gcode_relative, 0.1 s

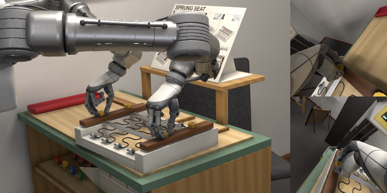R 527 -189 109, 0 -1 -100, -100 -2 0, 17, tips 16 33 134, 25 64 135, 8 69 136, -11 47 60. L 501 136 108, 0 0 -100, 91 -41 0, 16, tips 16 -32 133, 27 -64 135, 6 -66 134, -11 -46 60. Base. Camera -288 -1266 592, 55 79 -26, 81 -58 -5

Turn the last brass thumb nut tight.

T1 G91 G1 X-0.2 Y-0.9 Z-0.1 A-0.3 B-0.1 C-2.5 S0.0
T2 G91 G1 X0.0 Y-0.3 Z0.9 A0.5 B0.1 C-5.1 S1.6
